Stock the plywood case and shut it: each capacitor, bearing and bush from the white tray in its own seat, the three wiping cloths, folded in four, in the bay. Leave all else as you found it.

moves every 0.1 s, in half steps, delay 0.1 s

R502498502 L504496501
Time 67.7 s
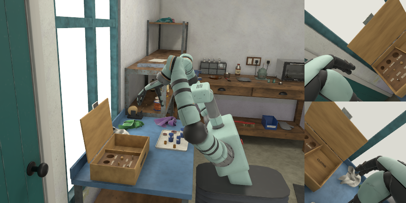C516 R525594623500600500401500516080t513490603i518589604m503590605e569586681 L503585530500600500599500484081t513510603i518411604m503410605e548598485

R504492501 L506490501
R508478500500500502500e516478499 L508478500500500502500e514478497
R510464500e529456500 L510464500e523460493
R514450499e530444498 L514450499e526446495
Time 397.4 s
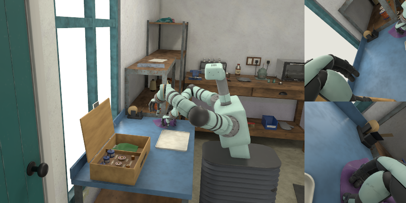C516 R531686720497599516432486572022t512522603i518556605m503557605e584623759 L509624617491598516550518415043t513488604i518433605m504433605e557596526

R499500504t501489501i500504500m500504500
R498502502500500498500t501489501i500504500m500504500
R498502502498500498500t501489500i500504500
R499500504
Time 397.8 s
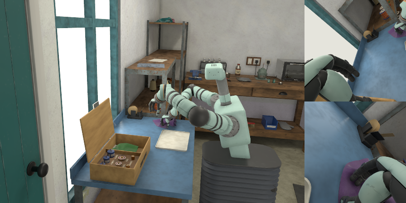C516 R530685721498599515432488572033t512516604i518561605m503562605e585623759 L509624617491598516550518415043t513488604i518433605m504433605e557596526

R500500502500500500500t501492500m500501500
Rt501497501
Rt501508500i500496499m500498499
Rt501517499i500491499m500495499
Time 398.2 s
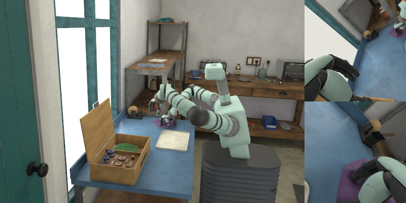C516 R530685721498599514432489572040t513511604i518563605m503563605e585623759 L509624617491598516550518415043t513488604i518433605m504433605e557596526

R502502502t502523496i500487498m500493499
Rm500494499
Rt500507499i500495500m500496500
Rt499498501i500500501m500497500
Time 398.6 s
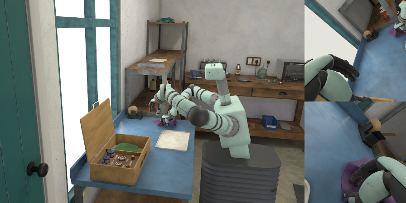C516 R530686721498599514432489572009t514532601i518551603m503556604e585623759 L509624617491598516550518415043t513488604i518433605m504433605e557596526

Rt498485503i500511502m500506501
Rt499484503i500512501m500508501
Ri500510501m500508501
Rt500490501
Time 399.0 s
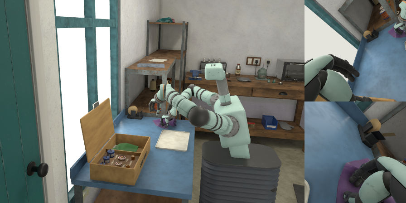C516 R530686721498599514432488572026t513522604i518560605m503561605e585623759 L509624617491598516550518415043t513488604i518433605m504433605e557596526

Rt500491501
Rt500491501
Rt501492501
Rt501492501
hold
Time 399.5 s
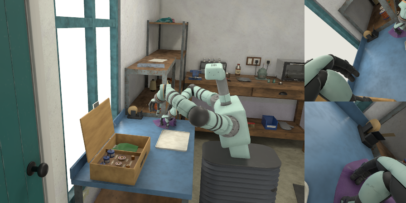C516 R530685721498599514432488572035t512515605i518563605m503563605e585623759 L509624617491598516550518415043t513488604i518433605m504433605e557596526

hold
hold
Rt502495500
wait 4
R504496499t502496501
R504490499500502500500t501500501i500499500m500499500
R505488495497510496500t500507499i500496499
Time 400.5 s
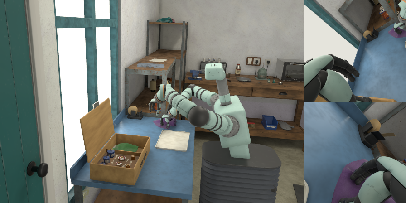C516 R530685721498599514432489572038t514512605i518563605m503563605e585623759 L509624617491598516550518415043t513488604i518433605m504433605e557596526

R508490490496516491500t500516497i500491498m500496499
R507496486496520489500t501522495i500487497m500493498
R508500488494520489500t499498501i500503501m500500501
R505502493t499492502m500502501
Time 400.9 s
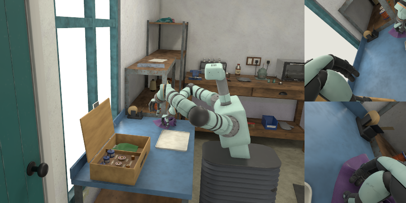C516 R532684719508599510442497581014t514529602i518553604m503558604e581621756 L509624617491598516550518415043t513488604i518433605m504433605e557596526

R504504497500504498500
R502504500
hold
hold
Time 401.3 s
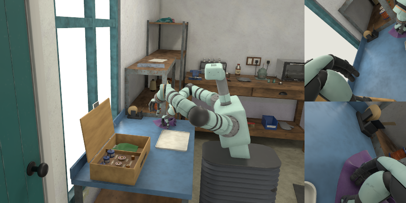C516 R532685719509599509443497582031t512518605i518562606m503561605e580621756 L509624617491598516550518415043t513488604i518433605m504433605e557596526

hold
R502498500
R502500500
R502502500
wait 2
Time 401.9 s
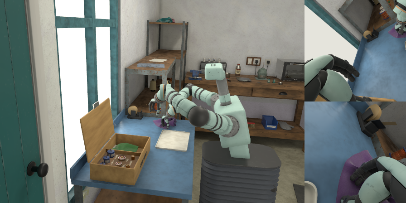C516 R532686719509599509443497582031t512518605i518562606m503561605e580621756 L509624617491598516550518415043t513488604i518433605m504433605e557596526

R502502500
Rt501499500
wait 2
Rt501498500
hold
R502502500t502498500
hold
Rt501502500i500497500m500499500
Rt501509499i500493499m500497499
R502504500t502516496i500488497m500494498
Rt502517496i500488497m500494498
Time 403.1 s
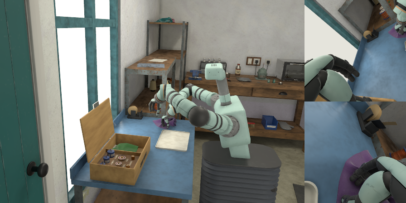C516 R532686718509599509443497582021t512524603i518556605m503559604e580622756 L509624617491598516550518415043t513488604i518433605m504433605e557596526

R504502501t502514496i500490497m500494499
Rt501506499i500495499
Rt500504499i500496499m500497500
R502500500t500501500i500498500m500498500
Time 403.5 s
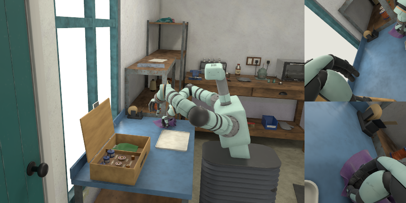C516 R532687719509599509443497582002t514536600i518548603m503552603e580622756 L509624617491598516550518415043t513488604i518433605m504433605e557596526

Rt499498502i500500501m500499501
Rt499495502i500501501
Rt499495502i500502501
R502502500t499493503i500504502m500501501
Rt499491503i500505502
Rt499489504i500506503
Rt500493502i500504501
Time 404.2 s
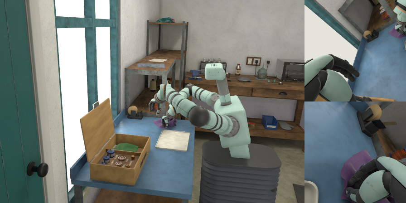C516 R532686718508599509443497582007t513531603i517550604m503552605e580622756 L509624617491598516550518415043t513488604i518433605m504433605e557596526

Rt501502500i500499500m500498499
R502502502t501511496i500493497m500495498
Rt502513495i500492497m500494498
R502502500t502512495i500492497
Rt502510496m500497499
R504502499i499494498
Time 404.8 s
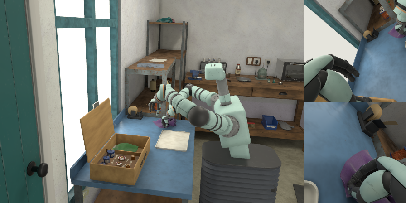C516 R532687719509599509443497582000t513540600i518545603m503547603e580622756 L509624617491598516550518415043t513488604i518433605m504433605e557596526

Ri499493498m500498500
Rt502506498
Rt502505498i500494498
Rt502508497i500492497m500498499
Rm500497499
R502504500
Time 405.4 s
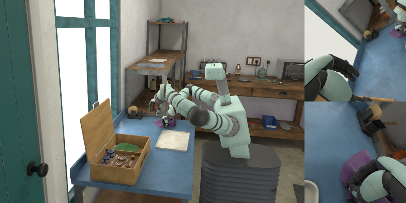C516 R532686719508599510443497582000t512540601i518545603m503545603e580622756 L509624617491598516550518415043t513488604i518433605m504433605e557596526

Rt503509496i499492497
hold
Ri499492497
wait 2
R504500499m501497499
R504494499
R502488502i500491496
R502482500t503509496
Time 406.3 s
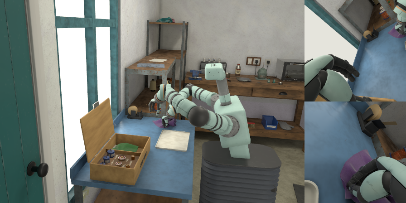C516 R532686719509599509443497582000t512541600i517545604m504545604e580621756 L509624617491598516550518415043t513488604i518433605m504433605e557596526

R502478500
R502478500
R502482500t501492504i499502502m499501502 L502498500
R502488500t501495504i499500502m499498502
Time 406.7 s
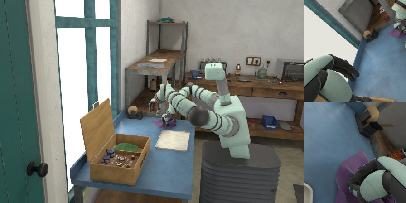C516 R532682718509599509443497582000t512541601i518545604m504545604e581619756 L509624617491598516550518415043t513488604i518433605m504433605e557596526

Ri499498501
Ri500496500m500499500
Rt501506498i500494498m501497499
R506494491500498502500t501505498i500496498m501499499
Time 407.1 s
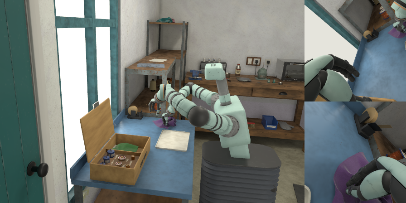C516 R532681719509599509443497582000t512536605i518545606m503543605e581618756 L509624617491598516550518415043t513488604i518433605m504433605e557596526

R512492479499494504500t501502499i500498499
R511492482497494505500t500493500i500505500m500506500
R503492495497496505500t500494501m500504500
R499494504499498504500t500492500i500506500m500507500
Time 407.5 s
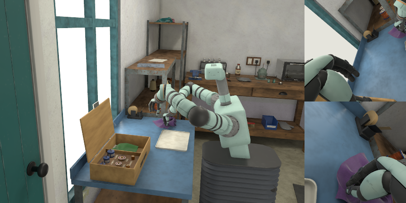C516 R533680716506600508441497580000t513534604i518546605m504545605e581618756 L509624617491598516550518415043t513488604i518433605m504433605e557596526

R499496506501500504500t500495500
R499498504499500506500t500494500i500505500m500506500
R499498504t500496500
R499496504498500502500t500494500i500506500m500506500
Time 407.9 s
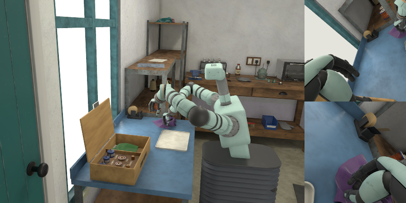C516 R532680717502600508440495580012t512527604i518552605m504552605e582619757 L509624617491598516550518415043t513488604i518433605m504433605e557596526

R499498506t500497500i500504500m500503500
R499502504t500495500i500505500m500505500
R500504502t500494500i500506500m500506500
R502508500
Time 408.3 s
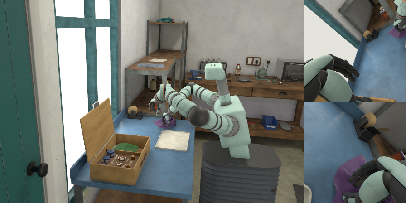C516 R532681718501600507440495580022t512522604i518557605m504557605e583619757 L509624617491598516550518415043t513488604i518433605m504433605e557596526

R502512500
R502512500
R502508500
R502506500
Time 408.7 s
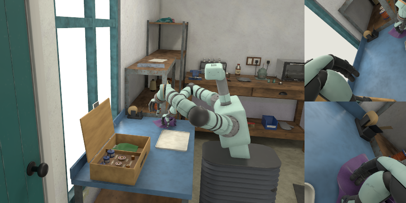C516 R532684718501600507440495580031t512518604i518561605m504561605e583621757 L509624617491598516550518415043t513488604i518433605m504433605e557596526

R502504500
hold
hold
hold
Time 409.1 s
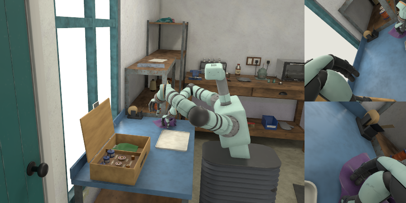C516 R532685718501600507440495580031t512518604i518561605m504561605e583621757 L509624617491598516550518415043t513488604i518433605m504433605e557596526

R502498500
R502500500
R502502500
R502502498
R502504498
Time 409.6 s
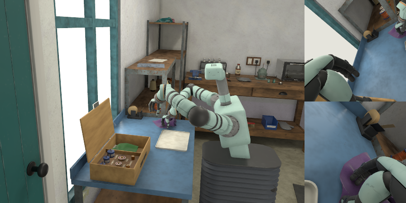C516 R532686718501600507440495580031t512518604i518561605m504561605e582622757 L509624617491598516550518415043t513488604i518433605m504433605e557596526

R502504500
R502504500
hold
R502504502t501499501
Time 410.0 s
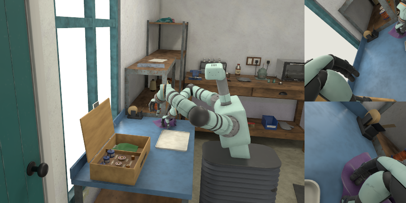C516 R532686718501600507440495580030t512518604i518561605m504561605e582622757 L509624617491598516550518415043t513488604i518433605m504433605e557596526

Rt502499501
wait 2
Rt501501500i500499500
R504504499502498502500t501509499i499494499m500498500
R504504497t502516496i499490498m500495499
R504504497502498502500t502521494i499487497m500493498
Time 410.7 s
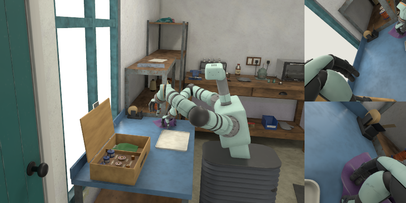C516 R532686717501600508440495579026t512521604i518558605m504560605e582622757 L509624617491598516550518415043t513488604i518433605m504433605e557596526

R504504497502498502500t502517495i500489497m500493498
R505500497502498502500m500495499
R507500496502496502500t501505499i500495499m500496500
R507502495t501505499i500494499m500496500
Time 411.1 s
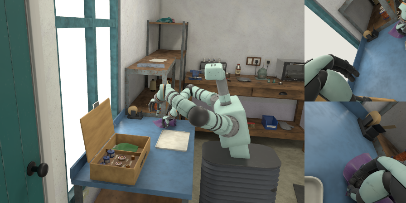C516 R532687717500600509438493578001t514537600i518549603m504553603e582623757 L509624617491598516550518415043t513488604i518433605m504433605e557596526

R505504495500498502500t501506498i500493498
R505504497500498500500t501507498i500492498m500496500
R504504497500498500500t500505498i500493498
Rt500503500i499494499m500498500
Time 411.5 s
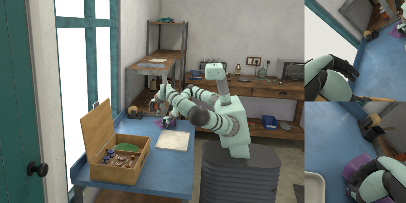C516 R533687716498599510437491577000t514538601i518549604m504550604e581623757 L509624617491598516550518415043t513488604i518433605m504433605e557596526

Rt499500500i499496499
Rt499498501i500498500m500499500
Rt499497501
R504502499500500498500i500499500m499500500
R504496499t499494502i500501500m500501500
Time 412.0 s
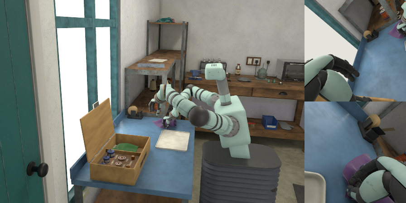C516 R533687716498599510437491577001t514536602i518549604m504550604e581623757 L509624617491598516550518415043t513488604i518433605m504433605e557596526

R504486499t499489503i500505501m500505501
R502476502t499488502i500507501m500506501
R501472504500498500500
R496476509500496500500t500493500i500506500m500505500
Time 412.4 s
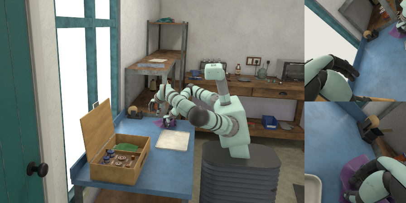C516 R533683716498599510436491576018t512525604i518555605m503555605e583621757 L509624617491598516550518415043t513488604i518433605m504433605e557596526

R494482513498496498500i500503500m500503500
R493486516498496498500t500494500i500505500m500505500
R491486516498496498500t500496500
R491484516498496498500t500494500i500506500m500506500
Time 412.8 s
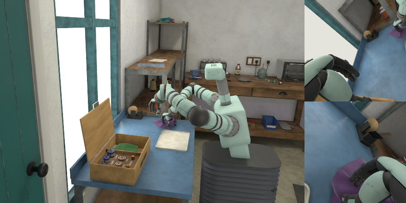C516 R531680720499600508434493575028t512519604i518560605m503560605e586619759 L509624617491598516550518415043t513488604i518433605m504433605e557596526

R493486516498494498500t500496500i500503500m500504500
R493492516496494499500t500494500i500505500m500505500
R493498516496496499500t500496500
R491498516498496498500t500495500i500506500m500505500
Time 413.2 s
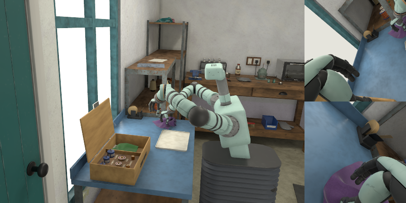C516 R529679723501600506431496572039t512513604i518565605m503565605e590619761 L509624617491598516550518415043t513488604i518433605m504433605e557596526

R491496514498496498500i500503500m500503500
R493496514498496498500t500495500i500505500m500505500
R494500513498496498500m500504500
R498508509
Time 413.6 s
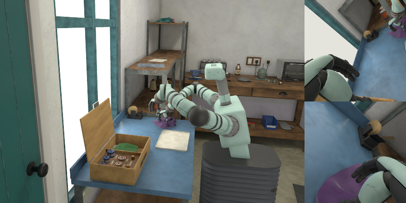C516 R526679726502600504429499570049t512509604i518570605m503570605e593619762 L509624617491598516550518415043t513488604i518433605m504433605e557596526

R500514502
R502518498
R502520498
R502518500
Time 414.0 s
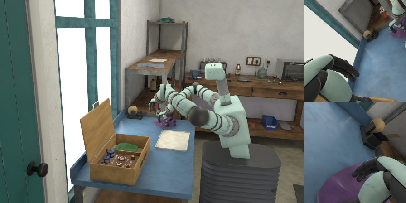C516 R526683726502600504428499570051t512508604i518571605m503572605e592621762 L509624617491598516550518415043t513488604i518433605m504433605e557596526

R502512500
R502506500
hold
hold
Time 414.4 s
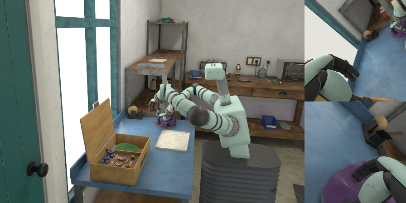C516 R526685726502600504428499570051t512508604i518571605m503572605e592622762 L509624617491598516550518415043t513488604i518433605m504433605e557596526

hold
hold
R502498500
R502500500
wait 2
R502498500t501501500i500498500m500498500
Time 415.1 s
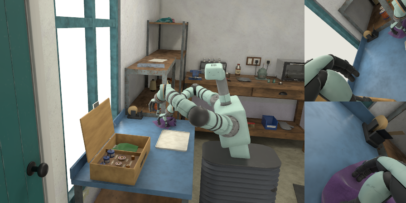C516 R526686727502600504428499570051t512508604i518571605m503572605e592622762 L509624617491598516550518415043t513488604i518433605m504433605e557596526

R502500500
Rt500503500
Rt500503500i500498500
R502500500t500510500i500494500m500497500
R502502500t501518498i500489499m500494499
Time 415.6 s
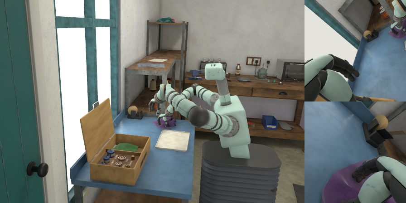C516 R526686727502600504428499570047t513510604i518569605m503570605e591623762 L509624617491598516550518415043t513488604i518433605m504433605e557596526

Rt502520497i500487499m500493499
R502504500t501514498i500491499m500494499
R502502500t500504500m500495500
Rt499498501i500498500m500496500
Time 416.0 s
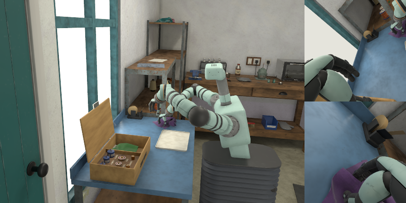C516 R526686727502600504428499570019t514528602i518558604m503562604e591623762 L509624617491598516550518415043t513488604i518433605m504433605e557596526

hold
Rt500496501i500501501m500499500
Rt500491502i500505501m500503501
Rt500488502i500507501m500505501
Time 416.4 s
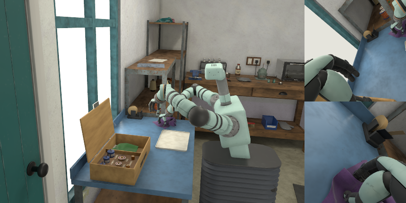C516 R526686726502600504428498570021t513525603i517557605m503560605e591623762 L509624617491598516550518415043t513488604i518433605m504433605e557596526

Rt500488501i500508501m500505501
R502502500t500488501i500507501m500503500
Rt500489500i500506500
Rt500491500
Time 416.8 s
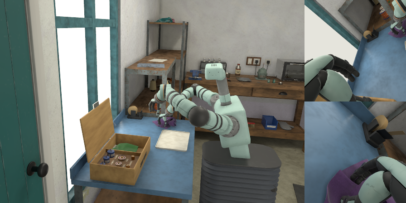C516 R526686726502600504428499570037t513514604i517564605m503565605e591623762 L509624617491598516550518415043t513488604i518433605m504433605e557596526

Rt500496500i501502500m500498500
R504500499t500503500i500498500m500499500
Rt501513499i500493499m500497499
Rt501520497i500487498m500495499
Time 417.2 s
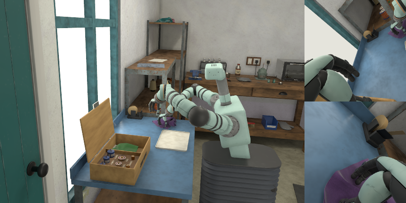C516 R526686726502600504428499570037t512514604i518565605m503563605e591623762 L509624617491598516550518415043t513488604i518433605m504433605e557596526

Rt502522495i500487497m500494498
Rt501516496i500490498m500494499
R502500500t501506499i500495500m500495500
R502500500t500498502i500500501m500497501
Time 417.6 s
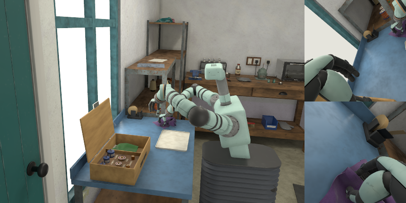C516 R526687726502600504428499570006t514535600i518551603m503556604e591623762 L509624617491598516550518415043t513488604i518433605m504433605e557596526

R502502500t499494503m500499501
Ri500502501
Rt499496502m500499501
Rt499495502
Ri500503501
Rt500494501i500503501m500501500
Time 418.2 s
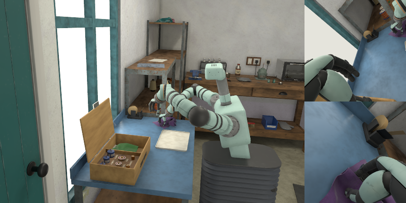C516 R526686726502600504428498570010t513531603i518552604m503554605e591623762 L509624617491598516550518415043t513488604i518433605m504433605e557596526

Rt500492501i500505501m500503500
R504502499t500490501i500506501m500504500
Rt500490502m500504501
Rt500491502i500506502
Rt500495501i500503501m500499500
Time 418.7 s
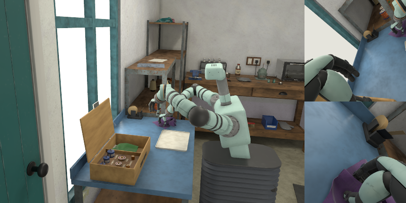C516 R526686726502600504428499570020t513524604i517557605m503558605e591623762 L509624617491598516550518415043t513488604i518433605m504433605e557596526

Rt500501500i500501500
R502502500t500507499i500497499m500497499
Rt501510498i500495499m500497499
Rt501511497i500493498m500497499
R502502502t502514495i500490497m500495498
